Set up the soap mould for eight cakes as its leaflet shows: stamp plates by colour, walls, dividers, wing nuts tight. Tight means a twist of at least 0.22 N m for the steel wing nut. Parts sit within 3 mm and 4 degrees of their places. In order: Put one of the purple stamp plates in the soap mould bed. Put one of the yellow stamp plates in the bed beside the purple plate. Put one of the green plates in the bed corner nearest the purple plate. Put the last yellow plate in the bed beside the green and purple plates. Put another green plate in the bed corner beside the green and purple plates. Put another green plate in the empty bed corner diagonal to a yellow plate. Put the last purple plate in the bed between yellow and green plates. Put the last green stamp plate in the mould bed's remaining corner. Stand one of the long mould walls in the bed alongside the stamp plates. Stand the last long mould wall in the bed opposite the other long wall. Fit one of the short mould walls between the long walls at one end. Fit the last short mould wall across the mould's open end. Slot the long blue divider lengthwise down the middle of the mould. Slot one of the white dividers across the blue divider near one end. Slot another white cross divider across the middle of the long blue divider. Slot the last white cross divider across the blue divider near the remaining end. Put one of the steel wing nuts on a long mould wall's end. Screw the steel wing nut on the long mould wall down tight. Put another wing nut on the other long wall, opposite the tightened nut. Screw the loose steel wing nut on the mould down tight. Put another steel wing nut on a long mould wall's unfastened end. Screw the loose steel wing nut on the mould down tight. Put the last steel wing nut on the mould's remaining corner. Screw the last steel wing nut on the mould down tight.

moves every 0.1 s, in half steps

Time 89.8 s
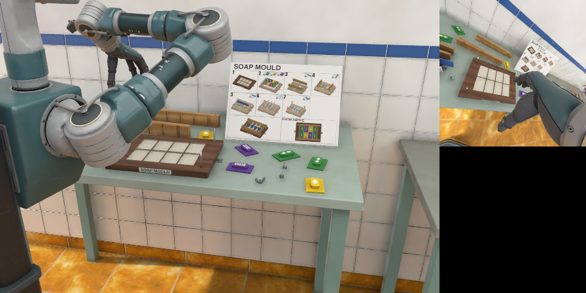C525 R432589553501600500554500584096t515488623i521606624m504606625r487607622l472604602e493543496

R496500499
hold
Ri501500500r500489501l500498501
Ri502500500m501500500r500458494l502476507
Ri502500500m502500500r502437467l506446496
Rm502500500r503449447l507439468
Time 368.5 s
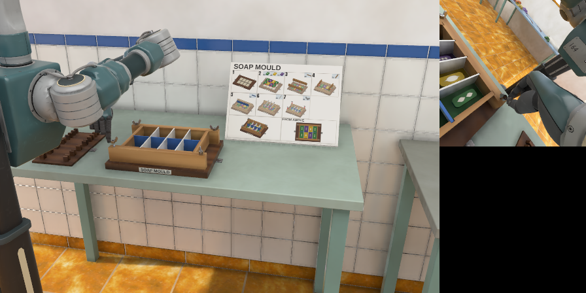C525 R408642578503600491521491403000t516541624i516554625m506545563r490543556l478542551e456564561

R496510499
R498508500
R498508498
R498508498502500500500
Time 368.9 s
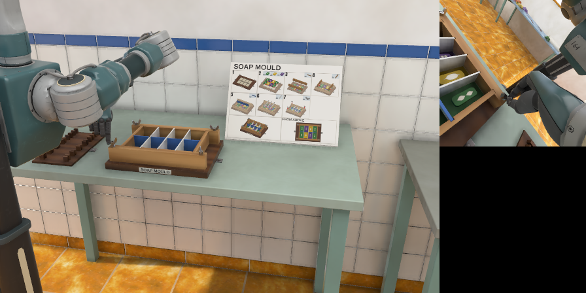C525 R407643578503600491521491403000t515541624i516554625m506545563r490543556l478542551e455566561

R500510498
R500500500500500500500
hold
R500498498
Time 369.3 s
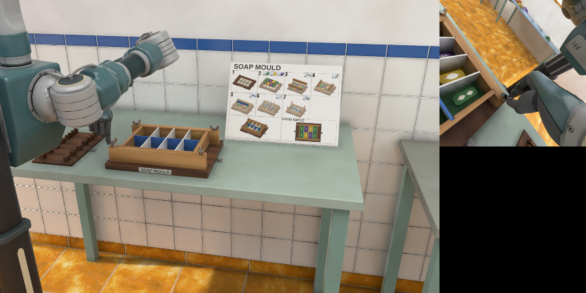C525 R407643578503600492521491403000t516541624i516554625m506545563r490543556l478542551e455566561

hold
hold
hold
R500502502500516500500
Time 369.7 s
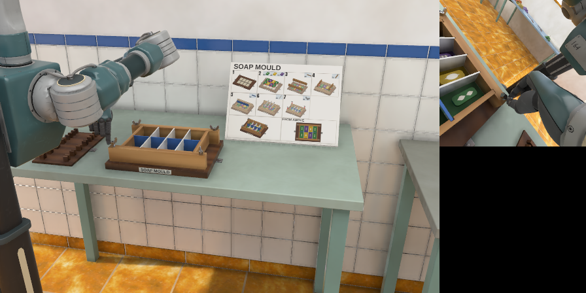C525 R407643578503600492520491402000t516541624i516554625m506545563r490543556l478542551e455565561

R501504504500530500500t503523490i505476488
R501504504500538502500
R501504504500536502500
R502498502500524500500
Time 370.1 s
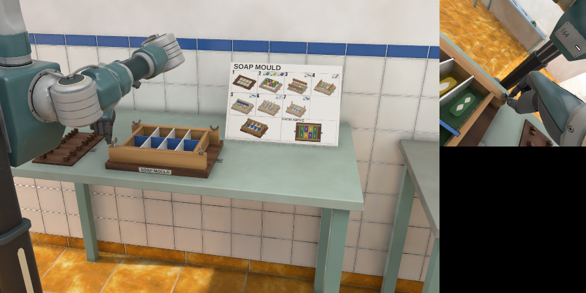C525 R408643579500600491495491401000t515541624i516554625m506545563r490543556l478542551e459567559

R500494500
R498494500
hold
hold
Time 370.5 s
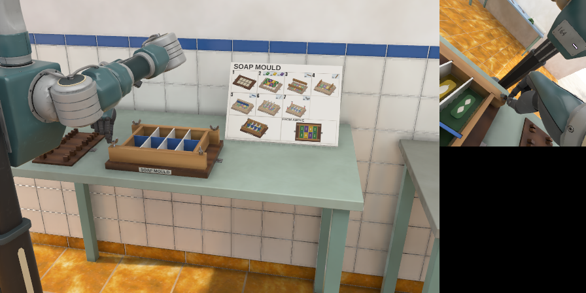C525 R408642579500600491493491401000t515541624i516554625m506545563r490543556l478542551e460566559

hold
hold
R498498498
R498496498
R496494499
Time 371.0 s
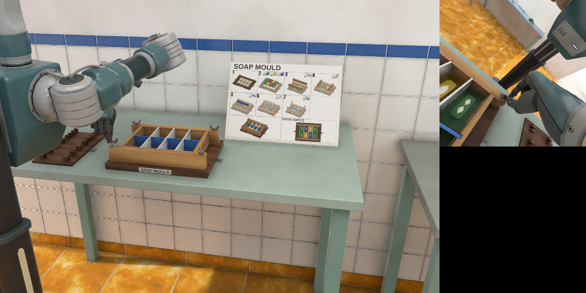C525 R408642579500600491493491401000t515541624i516554625m506545563r490543556l478542551e461566559

R496494499
R496494499
R498494498
R498494498
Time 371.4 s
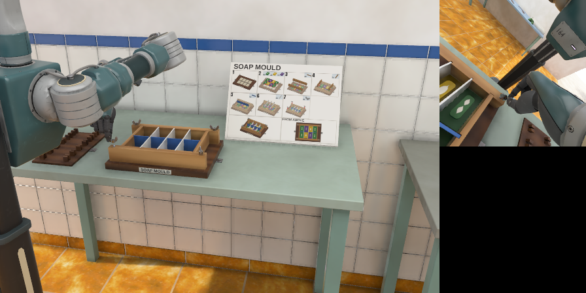C525 R408641579500600491493491401000t515541624i516554625m506545563r490543556l478542551e460566558

R498496500
hold
hold
hold
R499500496
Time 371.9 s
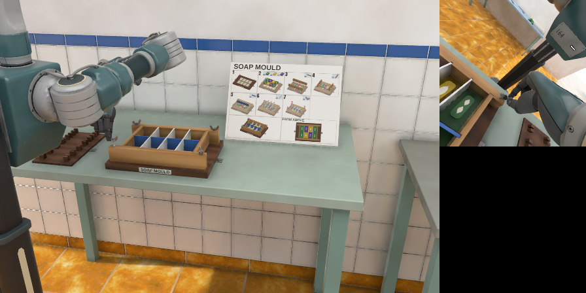C525 R408640579500600491493491401000t515541624i516554625m506545563r490543556l478542551e460565558

R501502494
R503506492
R503508492
R503510494
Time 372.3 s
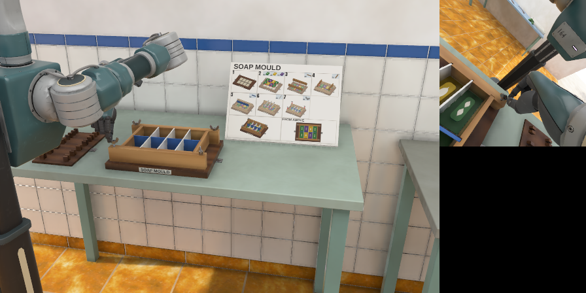C525 R409642578500600491493491401000t515541624i516554625m506545563r490543556l478542551e462566558

R500510498500498498500
R498510498
R498510500
R498500500
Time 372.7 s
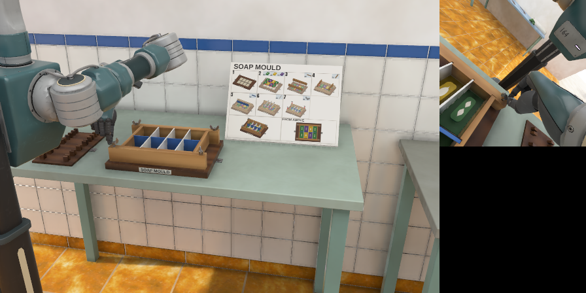C525 R409643578501600491494491401000t515541624i516554625m506545563r490543556l478542551e461567558

hold
hold
hold
hold
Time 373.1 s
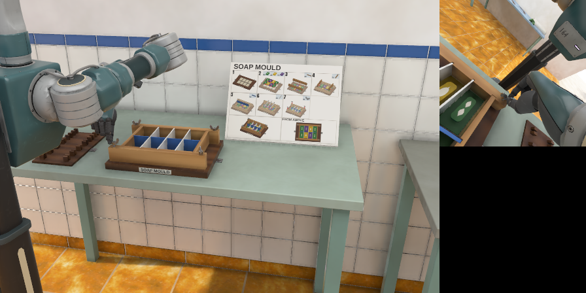C525 R409643578501600491494491401000t515541624i516554625m506545563r490543556l478542551e461566558

hold
R500502500500516500500
R500502502500532500500
R502502502500538502500
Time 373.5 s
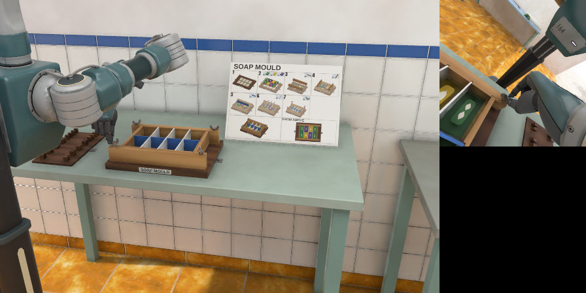C525 R409643578500600491483491402000t515541624i516554625m506545563r490543556l478542551e463567557

R499504504500536500500
R500498502500524500500
R500494500
R498494500
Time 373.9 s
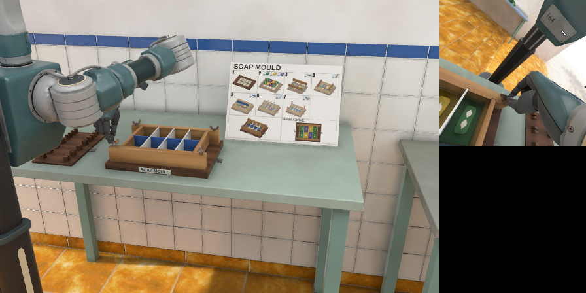C525 R409642578499600491467491406000t515541624i516554625m506545563r490543556l478542551e467567554

hold
hold
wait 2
R498498498
R498496498
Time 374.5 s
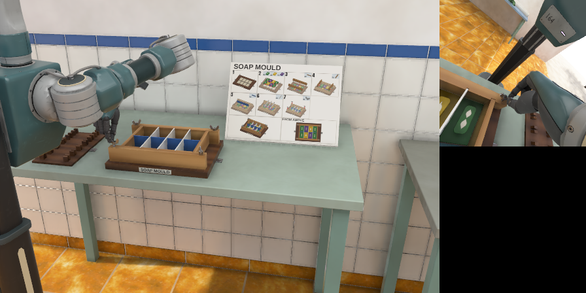C525 R409642578498600491467491406000t515541624i516554625m506545563r490543556l478542551e467567554

R496494499
R496494499
R496494499
R498494498
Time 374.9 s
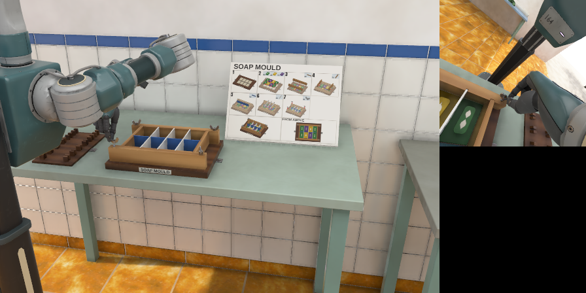C525 R409641578498600491467491406000t515541624i516554625m506545563r490543556l478542551e467566554

R498494498
R498496500
hold
hold
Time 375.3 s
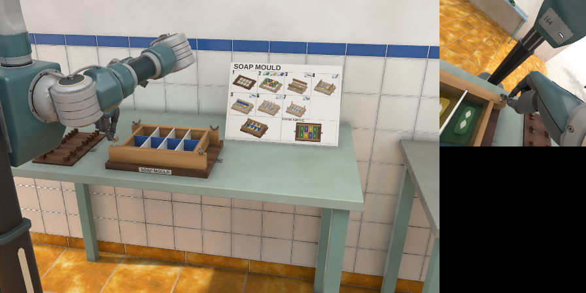C525 R409640578498600491467491406000t515541624i516554625m506545563r490543556l478542551e467566554

hold
R498486498
R505472497
R532464491
R564466483
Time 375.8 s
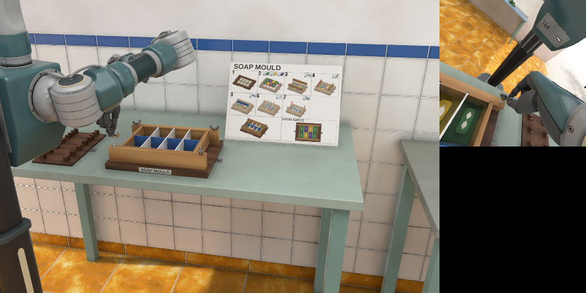C525 R412635578499600491467491406000t515541624i516554625m506545563r490543556l478542551e469563552

R598478474
R619492470500500500500e566492432
R627500467e563494428
R625500469e555494428
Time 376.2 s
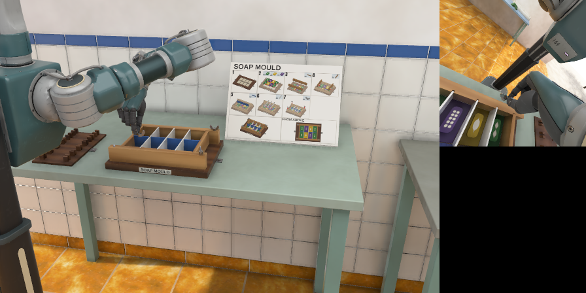C525 R436633572498600492467491406000t515541624i516554625m506545563r490543556l478542551e483561538

R625500469
R625500469
R627498469
R627498469
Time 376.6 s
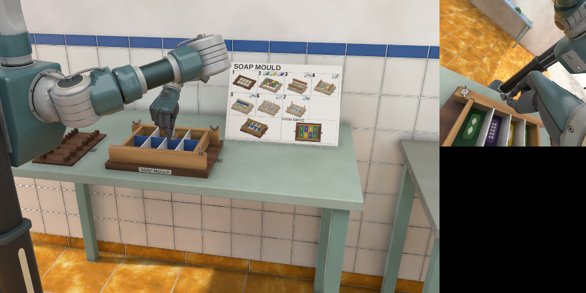C525 R462633565497600491467491406000t515541624i516554625m506545563r490543556l478542551e493561523

R627500469
R625502469e518502454
R625510469t505523490
R620522472
